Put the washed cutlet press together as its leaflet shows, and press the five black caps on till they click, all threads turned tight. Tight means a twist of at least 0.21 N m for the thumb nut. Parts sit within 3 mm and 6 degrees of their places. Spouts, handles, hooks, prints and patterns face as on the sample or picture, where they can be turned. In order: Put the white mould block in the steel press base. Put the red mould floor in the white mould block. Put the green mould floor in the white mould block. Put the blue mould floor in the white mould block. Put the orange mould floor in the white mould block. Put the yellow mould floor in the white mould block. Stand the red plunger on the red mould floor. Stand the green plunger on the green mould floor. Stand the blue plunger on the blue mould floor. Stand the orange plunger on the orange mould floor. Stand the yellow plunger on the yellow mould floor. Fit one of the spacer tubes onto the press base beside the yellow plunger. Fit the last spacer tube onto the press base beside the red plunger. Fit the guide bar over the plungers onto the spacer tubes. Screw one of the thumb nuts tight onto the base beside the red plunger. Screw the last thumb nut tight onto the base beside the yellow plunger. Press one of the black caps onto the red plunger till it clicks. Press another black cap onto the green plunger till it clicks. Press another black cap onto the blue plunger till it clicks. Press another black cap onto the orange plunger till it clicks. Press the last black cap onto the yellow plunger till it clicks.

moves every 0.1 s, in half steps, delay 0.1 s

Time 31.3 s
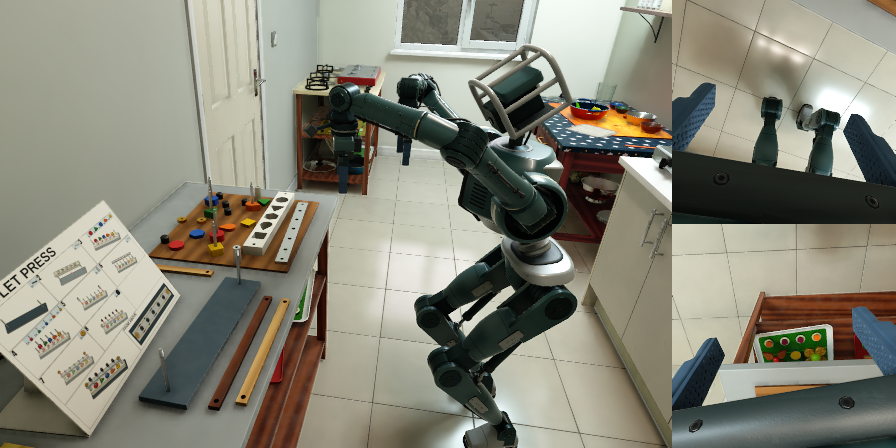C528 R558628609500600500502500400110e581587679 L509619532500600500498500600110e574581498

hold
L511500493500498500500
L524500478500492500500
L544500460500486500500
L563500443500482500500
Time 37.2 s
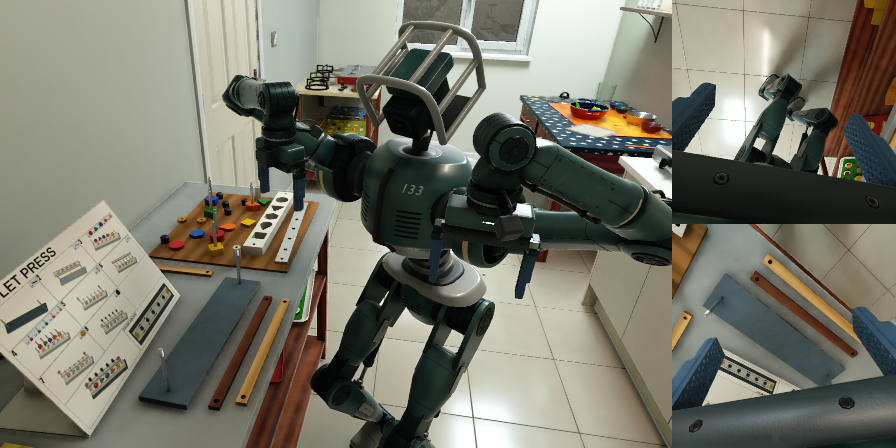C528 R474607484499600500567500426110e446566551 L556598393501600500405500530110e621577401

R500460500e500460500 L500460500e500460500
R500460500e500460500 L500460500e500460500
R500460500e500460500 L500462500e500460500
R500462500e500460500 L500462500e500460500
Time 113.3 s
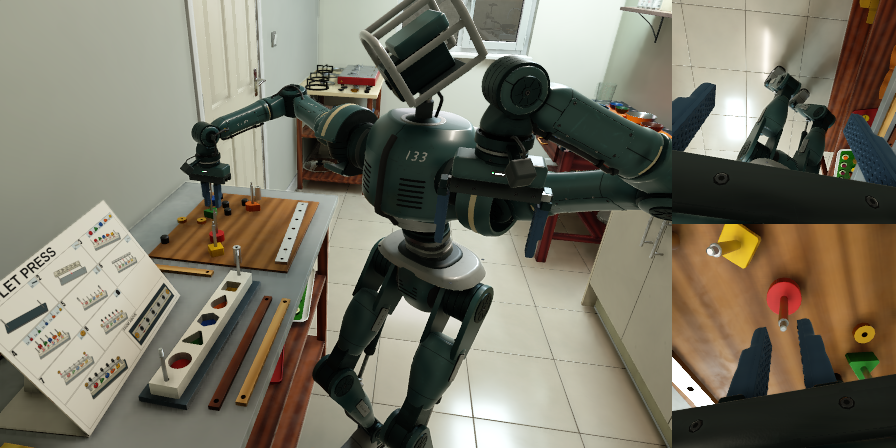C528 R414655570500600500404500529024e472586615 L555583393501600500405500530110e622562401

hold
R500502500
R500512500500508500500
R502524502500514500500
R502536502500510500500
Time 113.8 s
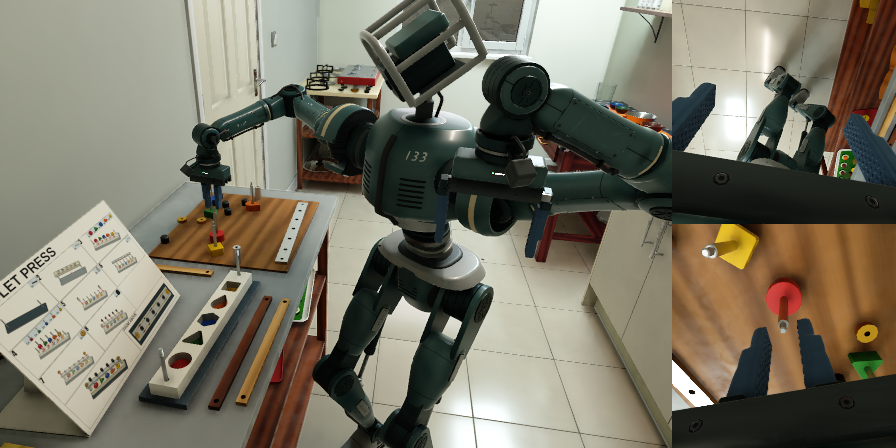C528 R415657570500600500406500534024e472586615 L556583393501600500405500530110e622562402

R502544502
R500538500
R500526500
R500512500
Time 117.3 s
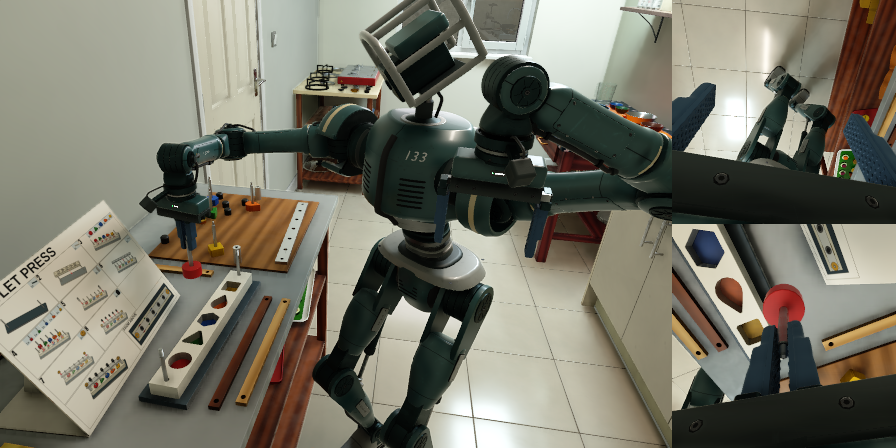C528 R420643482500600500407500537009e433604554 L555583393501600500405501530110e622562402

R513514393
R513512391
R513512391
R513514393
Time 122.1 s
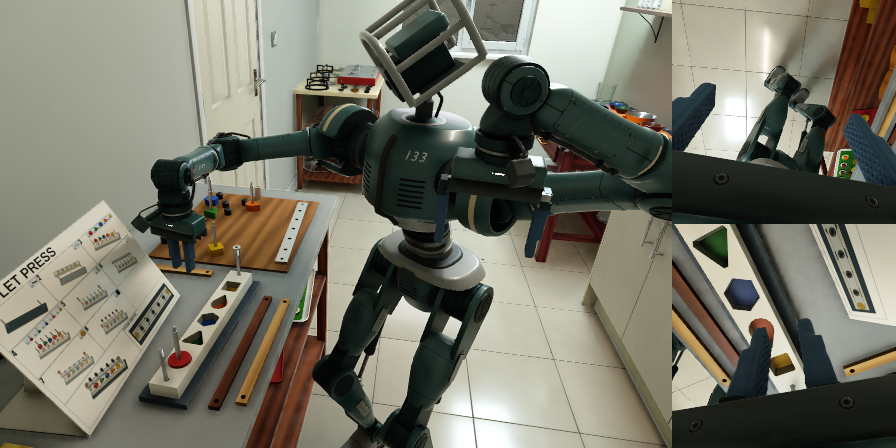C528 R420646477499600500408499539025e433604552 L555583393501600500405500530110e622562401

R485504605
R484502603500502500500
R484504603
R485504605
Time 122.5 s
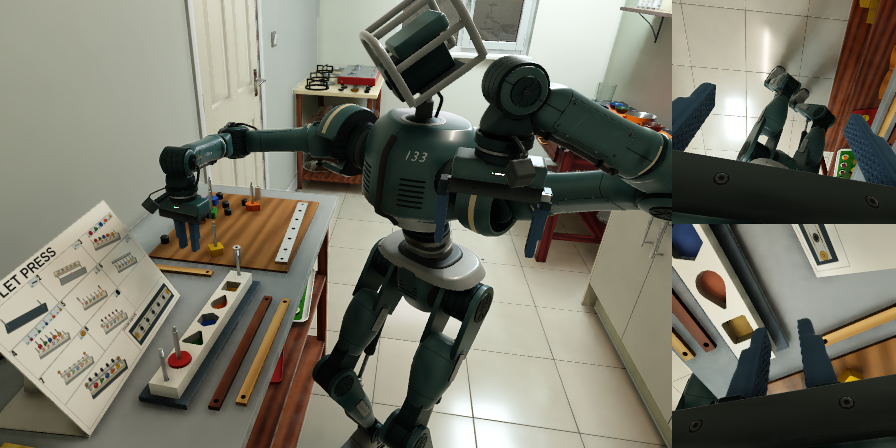C528 R417647500499600500408499539025e437603574 L555583393501600500405500530110e622562401

R485504605500502498500
R484504603
R484504603
R485504605
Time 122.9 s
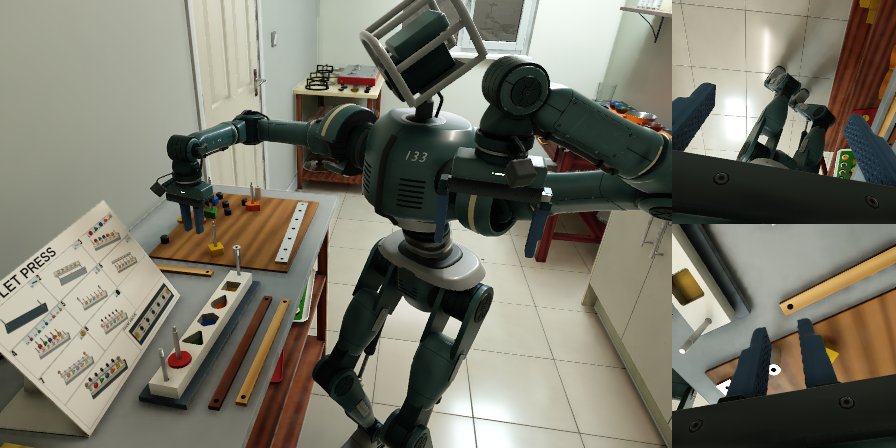C528 R414647522500600500408500540025e446598592 L555583393501600500405500530110e622562401

R486504603500502500500
R484504603
R483504605
R483504605500502500500
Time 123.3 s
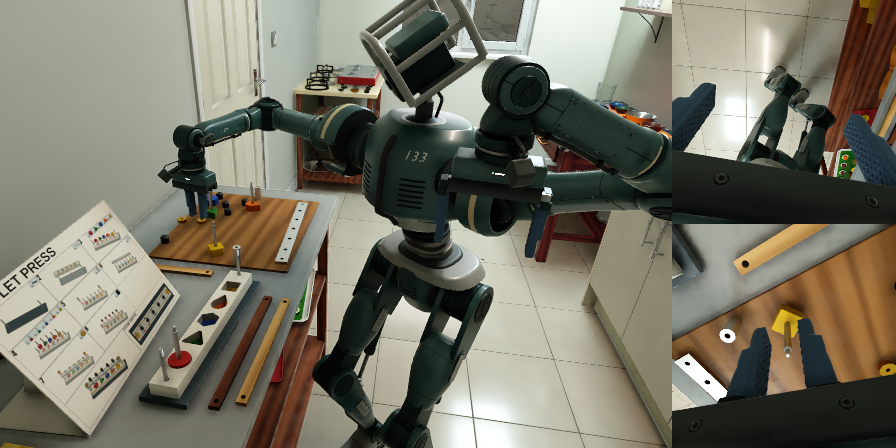C528 R411648545500600500409500541025e458591606 L555583393501600500405500530110e622562401

R486504603
R483504605502502500500e545482532
R483504605
R484504603
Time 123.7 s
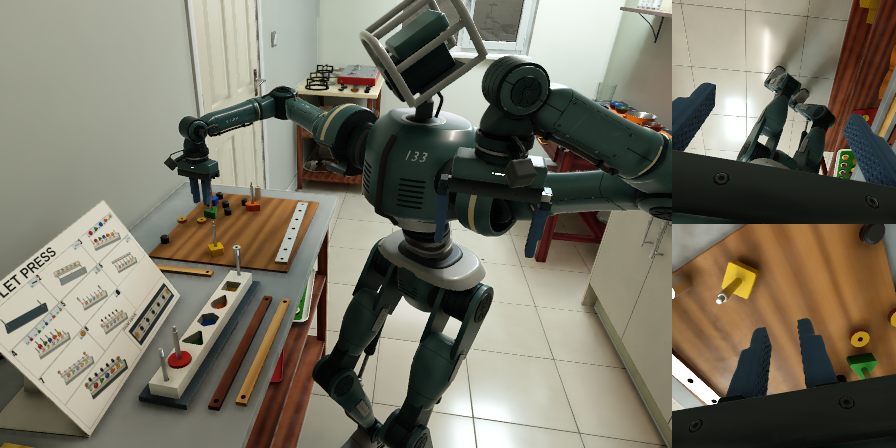C528 R408649568500600500409500542025e468586613 L555583393501600500405500530110e622562401

R485504605500502500500
R483504605
R484506603
R486510599e515502508
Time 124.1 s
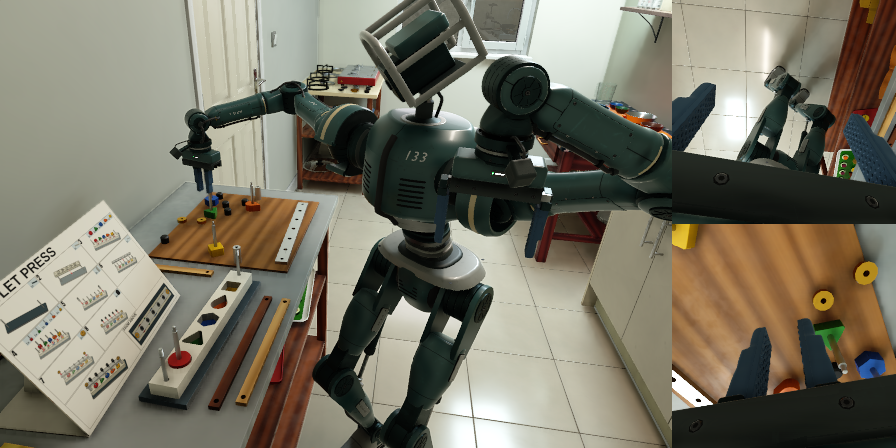C528 R404650591500600500410501543025e474583616 L555583393501600500405500530110e622562401

R487514591502502502500
R490518567
R493520539
R496514516
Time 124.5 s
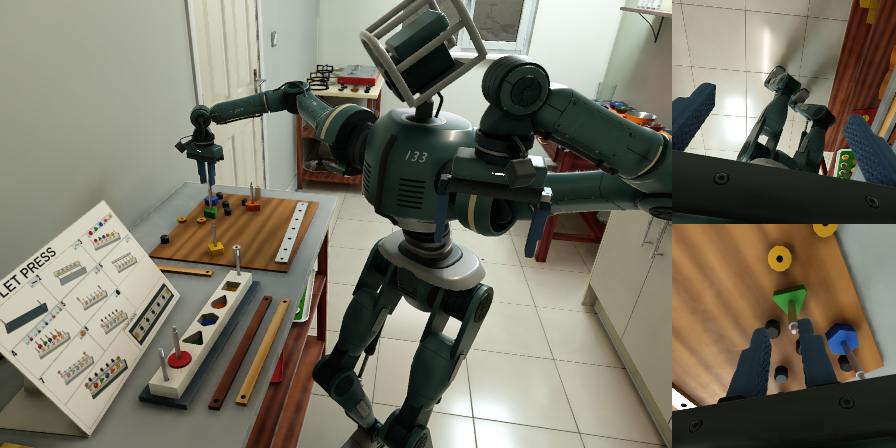C528 R402653608500600500410500544025e475584616 L555583393500600500405500530110e622562402

R500504504
hold
hold
R500514500
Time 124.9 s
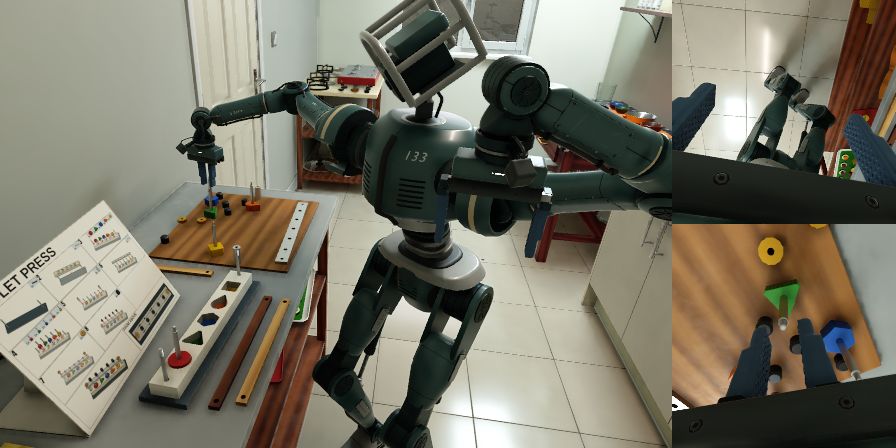C528 R402654609500600500410500543025e475584616 L555583393501600500405500530110e622562401

R502528500
R502538500
R500542500
R500536500
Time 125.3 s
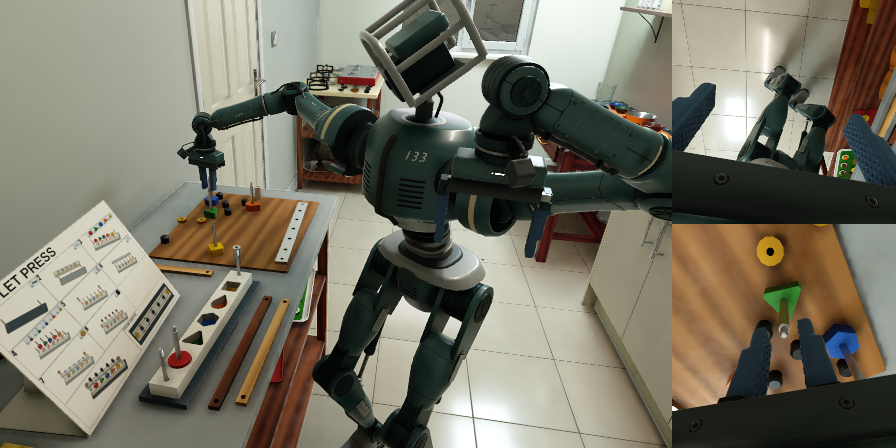C528 R402661609500600500410500544025e473585616 L555583393501600500405500530110e622562402

R500524500
R500510500
hold
R500500500
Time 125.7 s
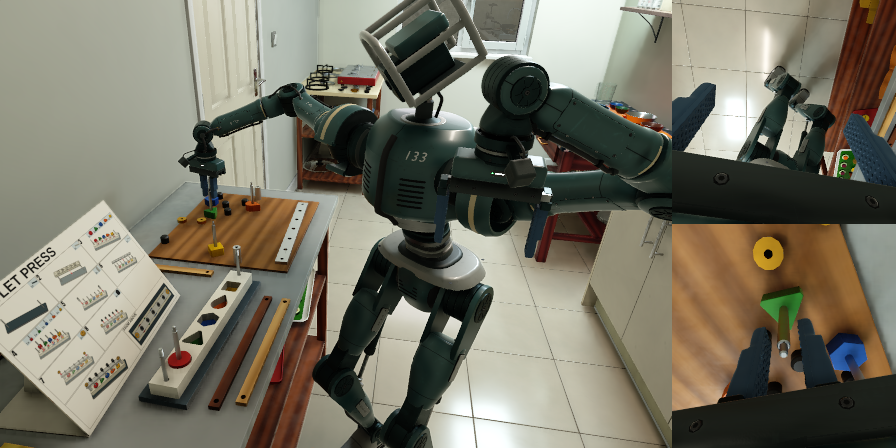C528 R402665609500600500410500544025e472585615 L555583393501600500405500530110e622562402

R500500500500500500475
hold
R500500500
hold
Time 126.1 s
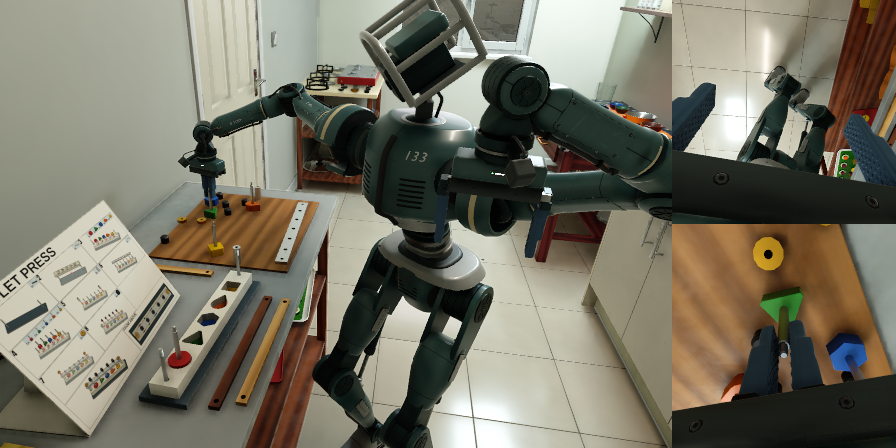C528 R402665609500600500410500544009e472585615 L555583393501600500405500530110e622562402

hold
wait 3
R500482498
R499460492
R499442472500498500500
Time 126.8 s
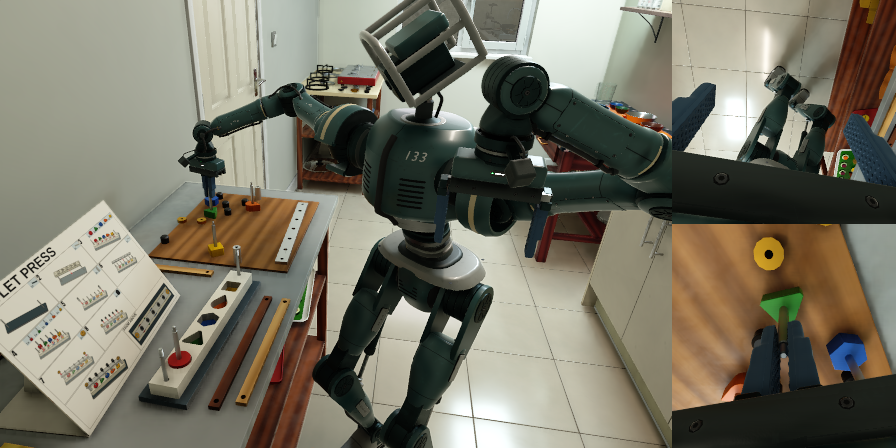C528 R402663609500600500410500543009e473585616 L555583393501600500405501530110e622562402

R498434445500496500500e504500502
R497444421500496498500
R498460403498496500500
R499476395498496500500
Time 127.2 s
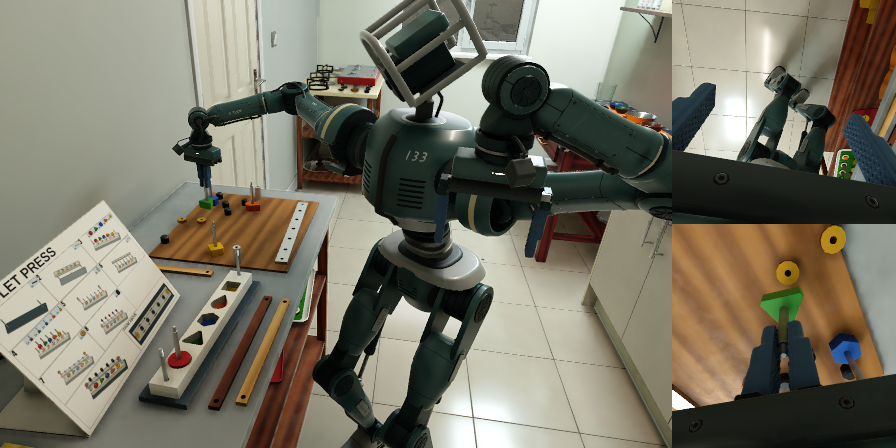C528 R401650596500600500409500541009e472585615 L556583393501600500405501530110e622562401

R497484395500496500500
R497490393500496498500
R497494393500496500500
R499494393498494500500
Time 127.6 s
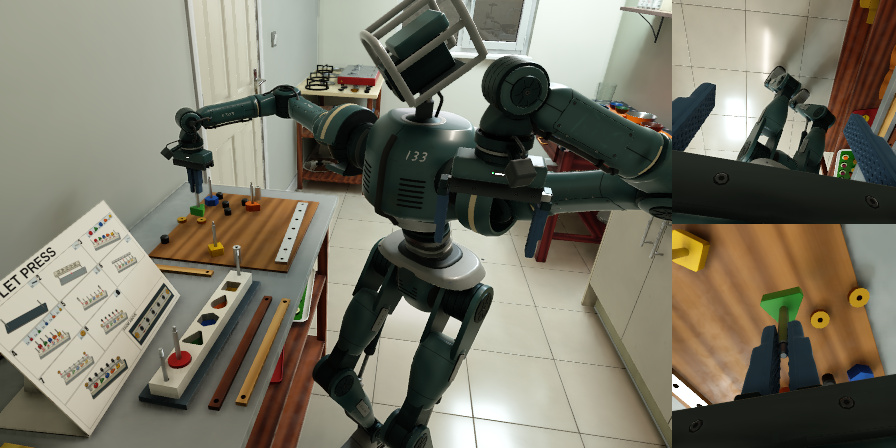C528 R401647573500600500408500539009e463588610 L555583393501600500405501530110e622562401

R503494394
R505494394500496500500
R507494394500496500500
R509492394498496500500
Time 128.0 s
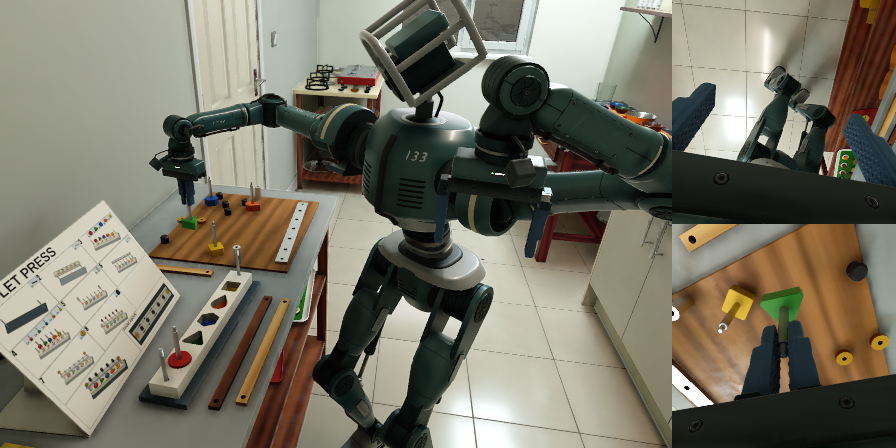C528 R401646549500600500406500535009e453594600 L555583393501600500405501530110e622562401

R511492395498496500500
R515494395500494500500
R517494393e456518430
R519494395500496500500e460510429
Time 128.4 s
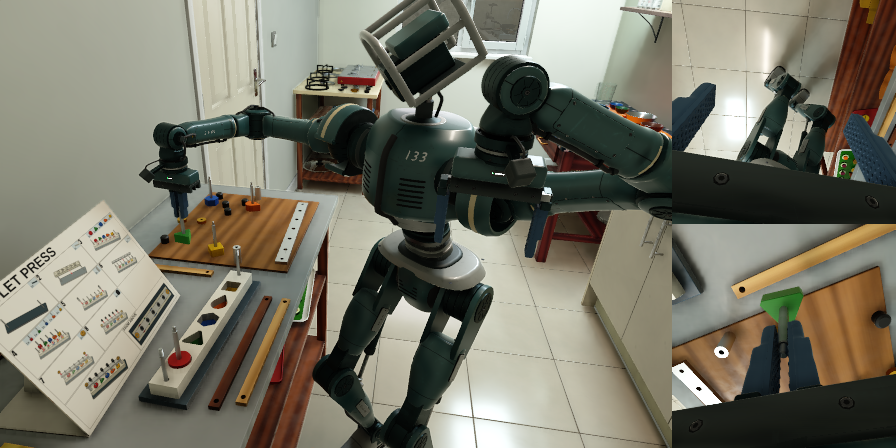C528 R404644526500600500405500532009e443600586 L555583393501600500405501530110e622562401

R523492396500496500500e465512425
R527494396500496500500
R528494399500494500500
R532494399
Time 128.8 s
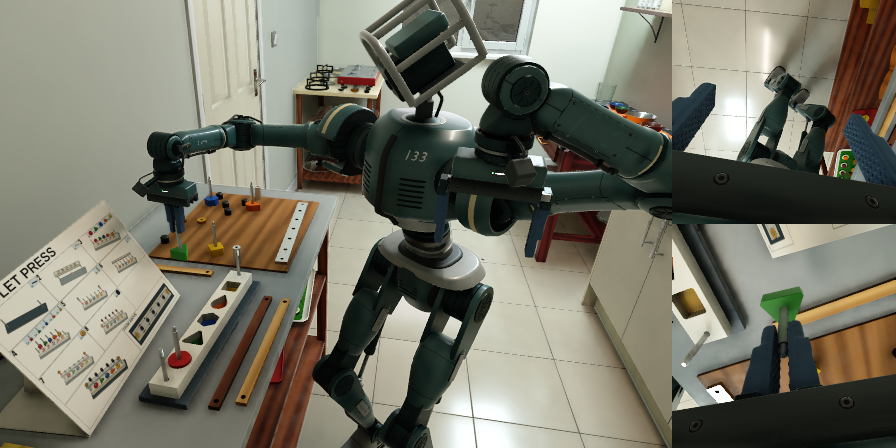C528 R409643503500600500404500529009e436602569 L555583393501600500405501530110e622562401

R534492399498496500500
R536494402498496500500
R540494402500496500500
R540496402500496500500
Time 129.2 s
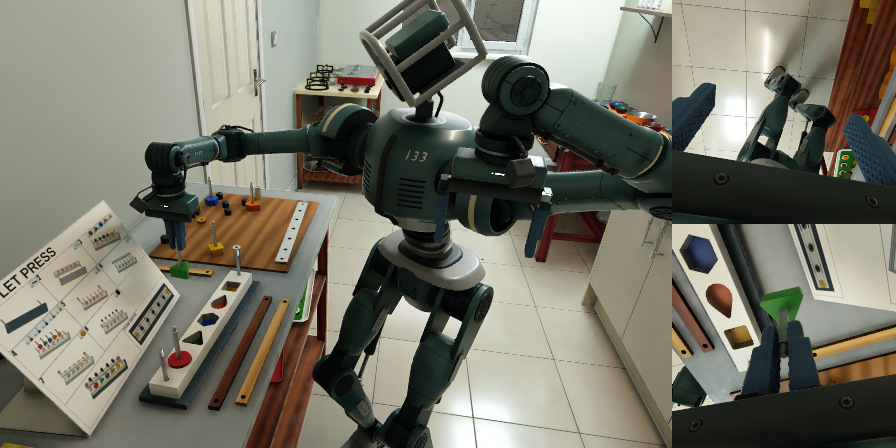C528 R416642481500600500404500526009e433604550 L555583393501600500405501530110e622562401

R540500402500496500500
R540506402498496502500
R540514404498494502500
R535532414
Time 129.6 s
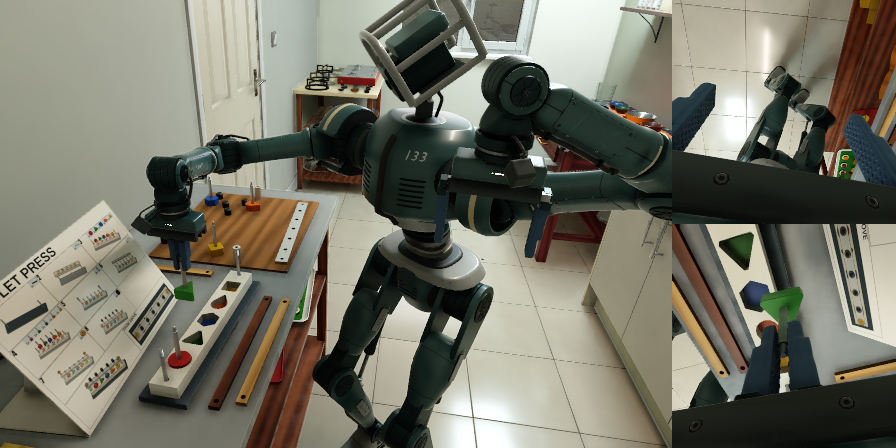C528 R425642460500600500403500523009e435604530 L555583393501600500405501530110e622562401

R529546429500496500500
R517548458
R508540483
R500524496
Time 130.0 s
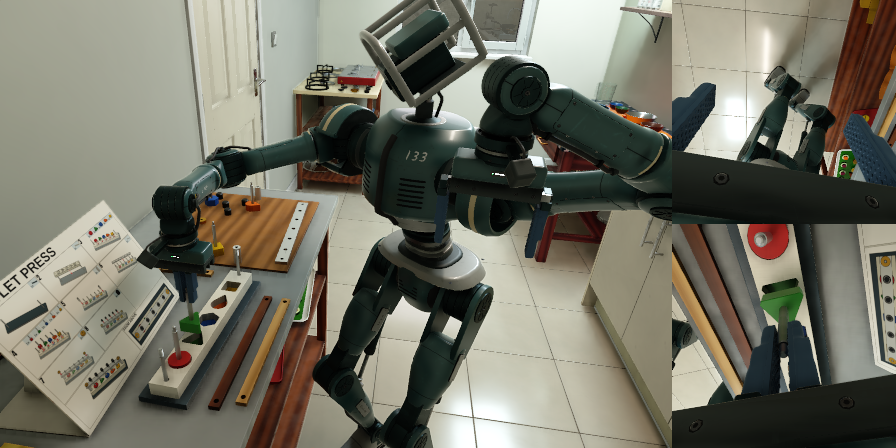C528 R430652447500600500402500521009e438607520 L555583393501600500405501530110e622562401

hold
hold
hold
R500502502
R502506502
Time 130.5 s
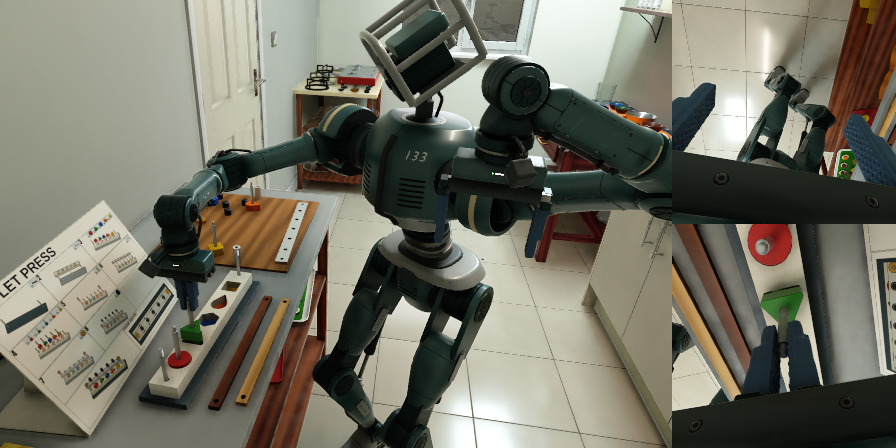C528 R430654447500600500402500521009e439608520 L555583393501600500405500530110e622562401

R502510502
R500510500
R500510500
R500510500
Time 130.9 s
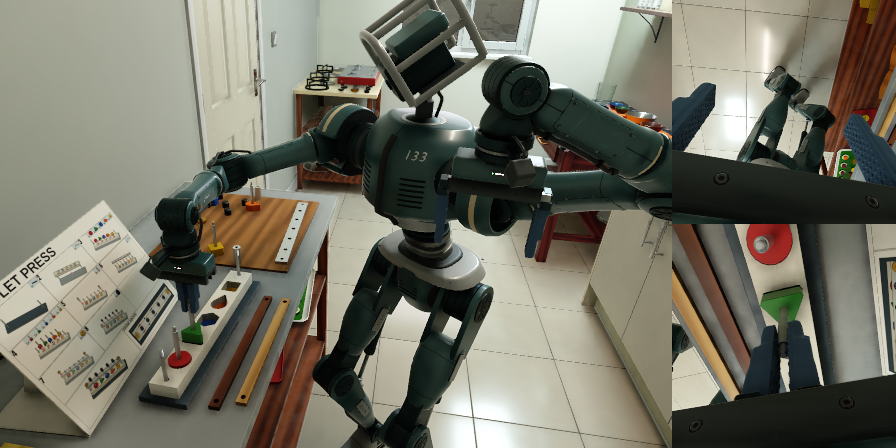C528 R430656447500600500402500521009e439609521 L555583393501600500405500530110e622562401

R500508500
R500508500
R500510500
R500512500
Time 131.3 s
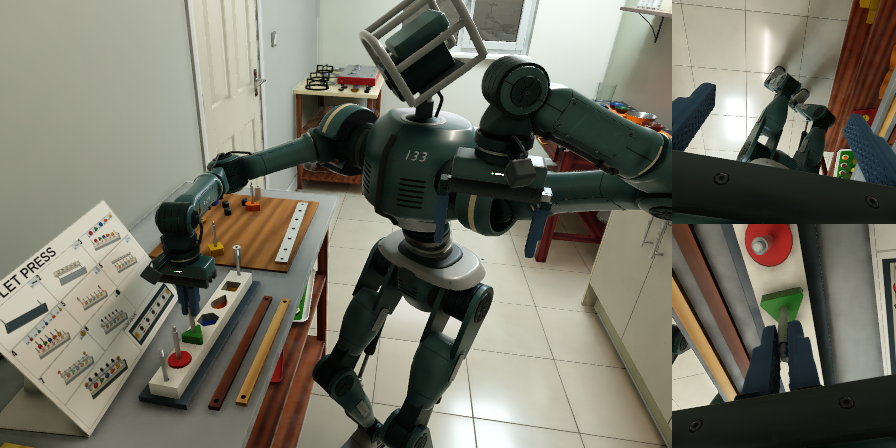C528 R430658447500600500402500521009e439610521 L555583393501600500405500530110e622562401

R500510500
R500510500
R500508500
hold
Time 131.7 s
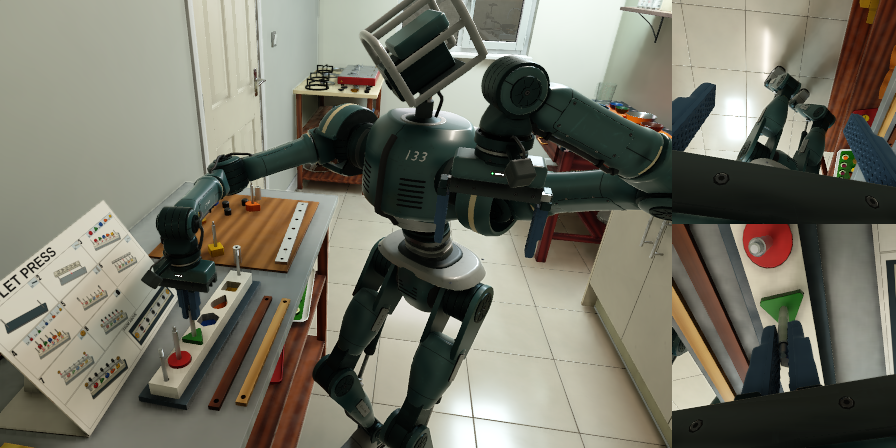C528 R430660447500600500402500521009e439611521 L555583393501600500405500530110e622562401

R500500500
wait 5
R500500500500500500510
hold
hold
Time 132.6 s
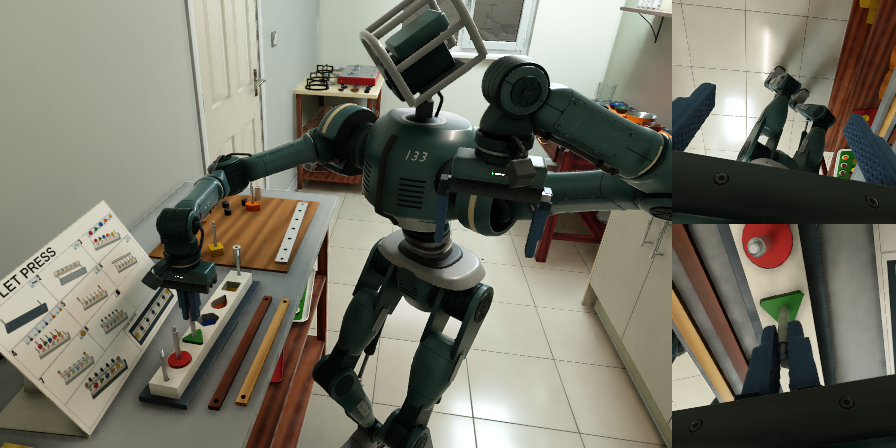C528 R430660447500600500402500521014e439611521 L555583393501600500405500530110e622562401

hold
hold
hold
R500478502
R499454506500502500506
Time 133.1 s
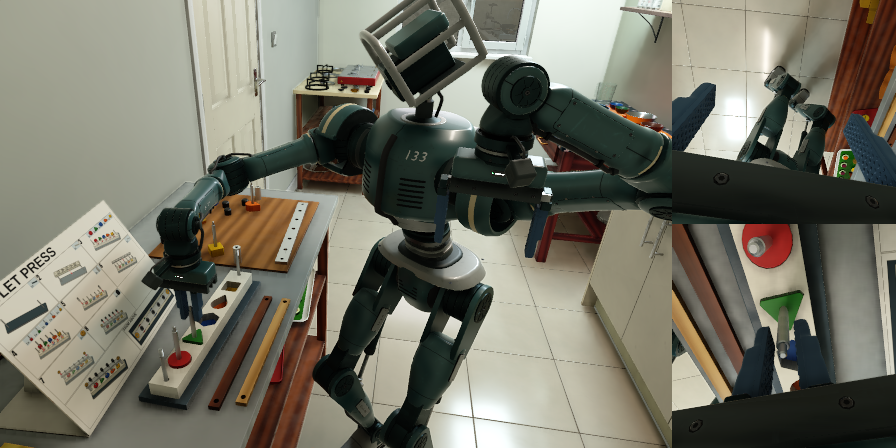C528 R430659447500600500402500521019e439610521 L555583393501600500405501530110e622562401

R495434524
R492430547
R485450577
R480476598
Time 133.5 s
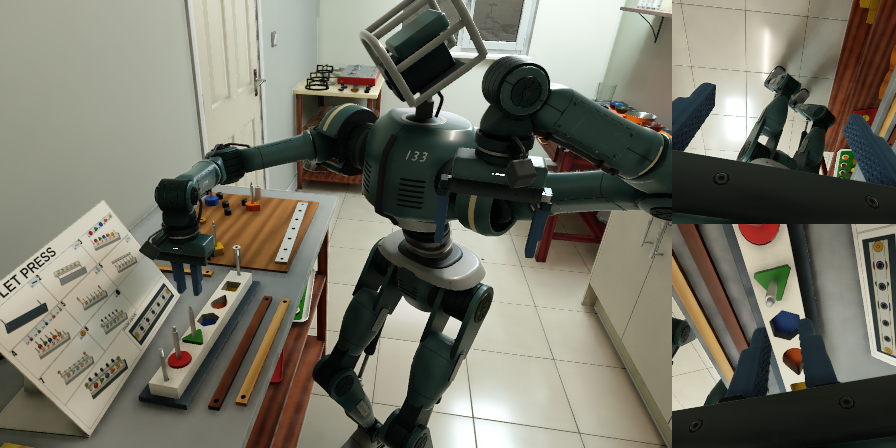C528 R428646457499600500402499522025e435605530 L556583393501600500405500530110e622562401

R479496608500502500500
R481502609
R481504609
R479504608502502498500
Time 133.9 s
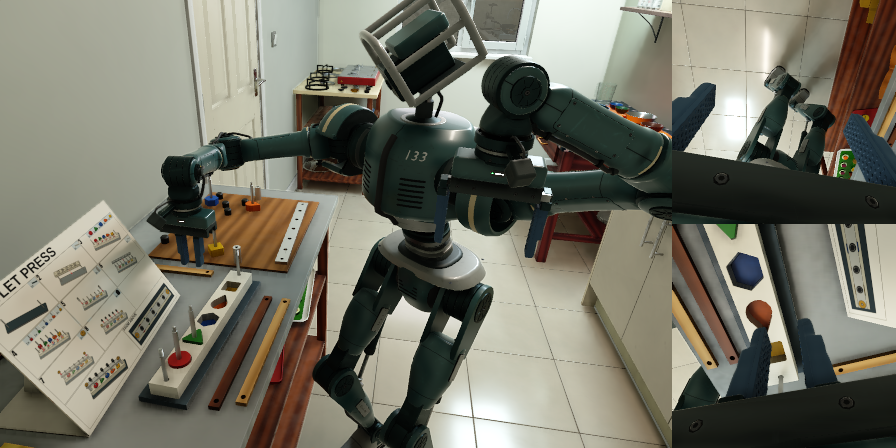C528 R424645481499600499403499522025e433605554 L555583393501600500405500530110e622562401

R479506608
R479506608
R479504608
R479504608500502500500
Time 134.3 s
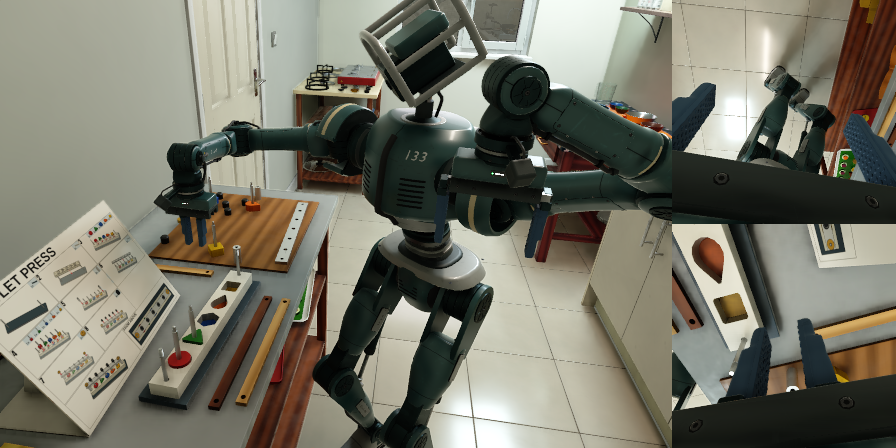C528 R419646505499600500403499523025e438603576 L555583393501600500405500530110e622562401

R479504608
R479504608
R479504606
R479504608500502500500
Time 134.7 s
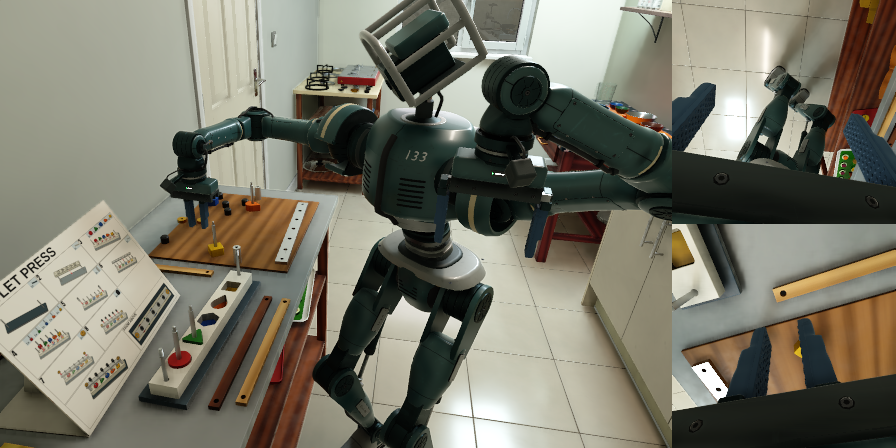C528 R415647528499600500403499524025e449597595 L555583393501600500405500530110e622562401

R479504608
R479504608
R477504608
R479504608502502500500
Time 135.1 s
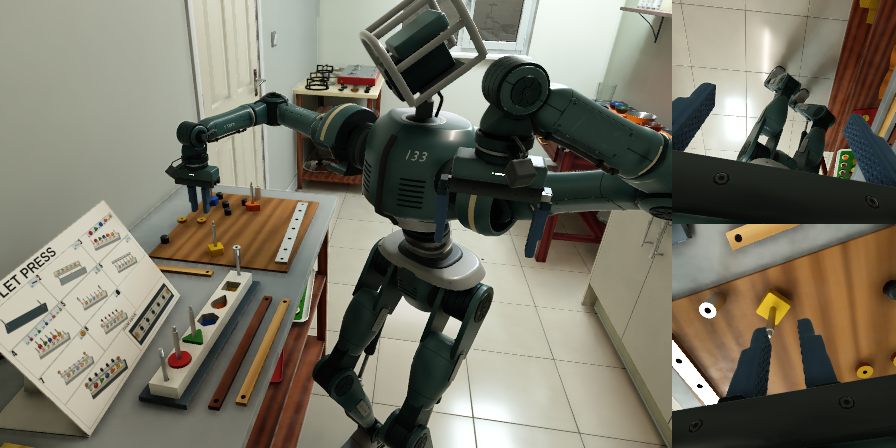C528 R411648552500600499403500525025e461589608 L555583393501600500405500530110e622562401

R479504610e545482532
R479504608500502500500e543482527
R477504608e536482520
R479504608e528488515
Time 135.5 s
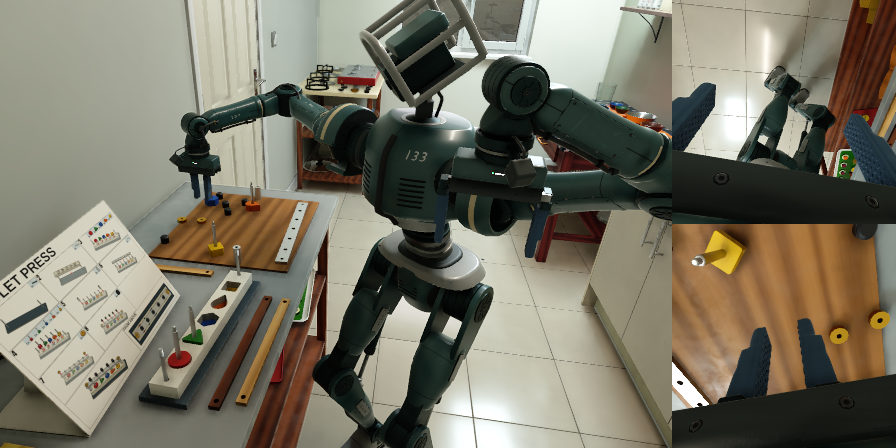C528 R406649576500600500403500526025e470584614 L555583393501600500405500530110e622562401

R479504608502502500500
R479504608
R479504610
R479504608
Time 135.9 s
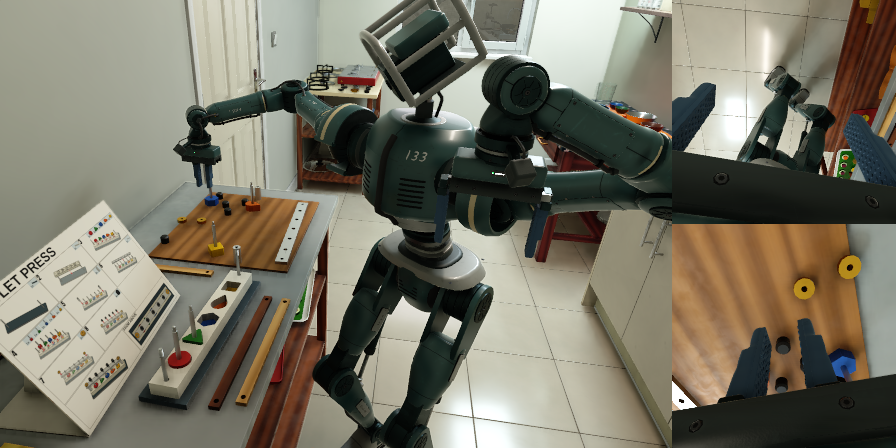C528 R402649600500600500404500527025e474583616 L555583393501600500405500530110e622562401

R479506608
R479506608502502502500
R479510604
R480514596
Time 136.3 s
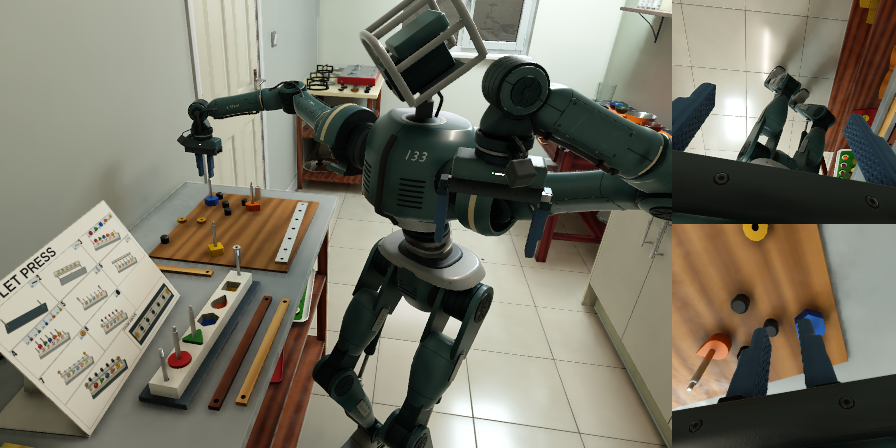C528 R398651623500600500404500528025e471584614 L555583393500600500405500530110e622562401

R485518571
R491520543
R496514520
hold
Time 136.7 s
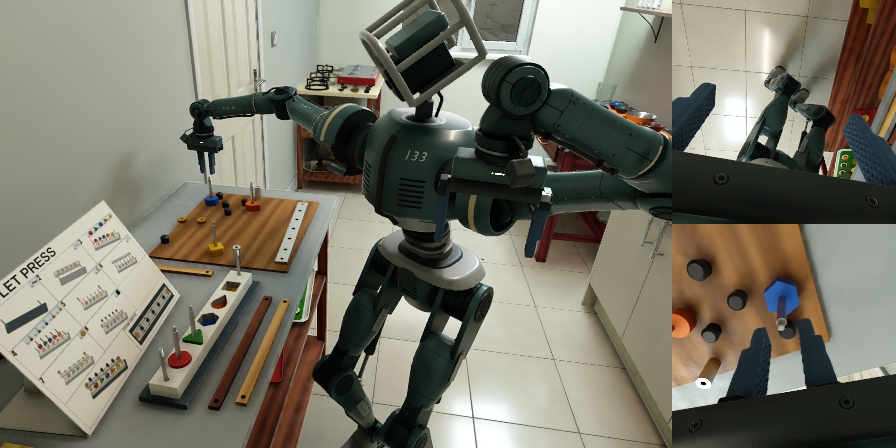C528 R396655634500600500404500528025e466588611 L555583393501600500405500530110e622562401

hold
hold
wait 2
R500500498
hold
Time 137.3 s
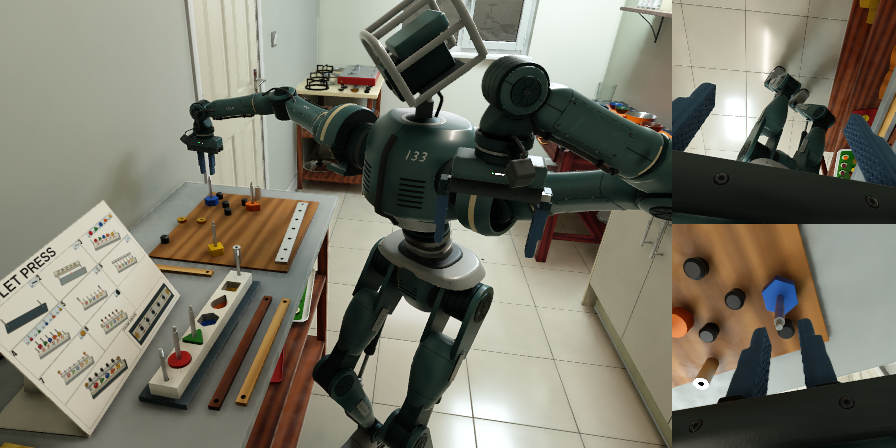C528 R396655634500600500404500528025e466587612 L555583393501600500405500530110e622562401

hold
hold
R504512498
R506526497500502500500
R504536498
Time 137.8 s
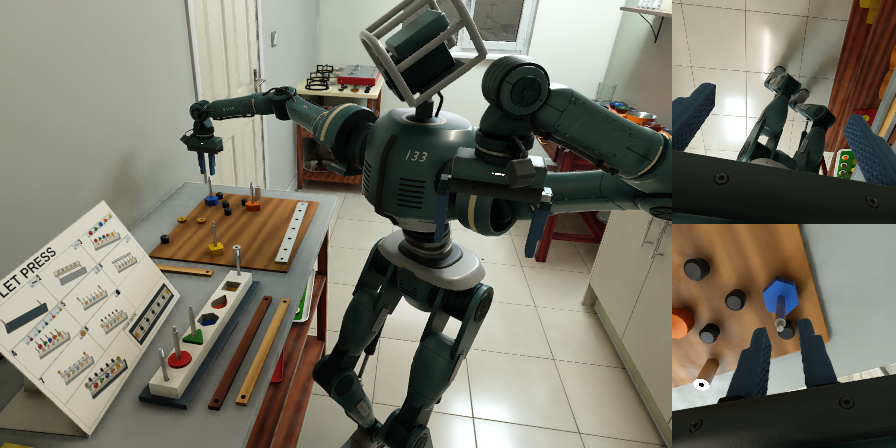C528 R396656634500600500404500528025e467587612 L555583393501600500405500530110e622562401

R502542500
R500536500
R500524500
R500512500
